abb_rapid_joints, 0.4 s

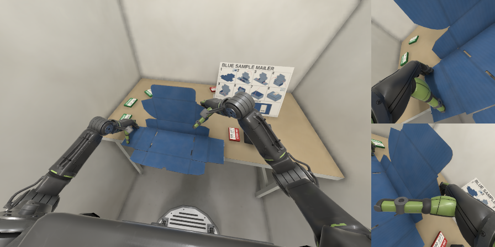R joints 45 20 -39 112 29 -88 26, 512 -48 166, 14 7 -99, 89 42 15, 79, tips 111 -11 66, 23 81 105, 5 84 111, -14 79 106, -32 69 91. L joints 9 46 -9 103 40 -64 13, 483 358 14, 3 0 -100, -100 7 -3, 94, tips 14 11 123, 21 -99 126, 4 -97 123, -12 -103 122, -28 -101 104. Torso joints 419. Base. Head 7 49. Camera 95 8 586, 66 8 -75, 12 -99 0
T_ROB_R: MoveAbsJ [44.5,19.6,-39.1,111.8,29.2,-87.6,26.1], vmax, fine, tool0;
T_ROB_R: g_MoveTo 79.1;
T_ROB_R: Set_thumb [110.8,-11.5,65.9];
T_ROB_R: Set_index [22.9,81.1,105.1];
T_ROB_R: Set_middle [4.7,84.1,110.9];
T_ROB_R: Set_ring [-13.6,78.5,105.8];
T_ROB_R: Set_little [-31.8,68.8,90.9];
T_ROB_L: MoveAbsJ [9.0,46.2,-8.8,103.0,40.0,-63.8,12.8], vmax, fine, tool0;
T_ROB_L: g_MoveTo 94.0;
T_ROB_L: Set_thumb [13.5,11.3,122.7];
T_ROB_L: Set_index [20.7,-98.7,126.4];
T_ROB_L: Set_middle [3.7,-96.9,123.3];
T_ROB_L: Set_ring [-12.5,-102.9,121.6];
T_ROB_L: Set_little [-27.9,-100.6,104.3];
Set_torso [418.8];
Set_base [0.0,0.0,0.0];
Set_head [6.7,48.7];

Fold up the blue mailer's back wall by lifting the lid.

T_ROB_R: MoveAbsJ [35.2,27.8,-38.1,125.8,39.5,-82.9,17.5], vmax, fine, tool0;
T_ROB_R: g_MoveTo 78.4;
T_ROB_R: Set_thumb [110.6,-13.5,64.8];
T_ROB_R: Set_index [23.2,80.1,105.0];
T_ROB_R: Set_middle [4.7,83.9,110.8];
T_ROB_R: Set_ring [-13.6,78.4,105.8];
T_ROB_R: Set_little [-32.2,69.0,91.2];
T_ROB_L: MoveAbsJ [9.7,45.4,-10.3,100.7,40.5,-64.6,12.1], vmax, fine, tool0;
T_ROB_L: g_MoveTo 93.2;
T_ROB_L: Set_thumb [15.5,7.5,124.0];
T_ROB_L: Set_index [20.8,-101.8,125.4];
T_ROB_L: Set_middle [3.8,-101.9,125.2];
T_ROB_L: Set_ring [-12.6,-102.9,121.5];
T_ROB_L: Set_little [-28.1,-101.4,104.2];
Set_base [-0.1,0.0,0.0];
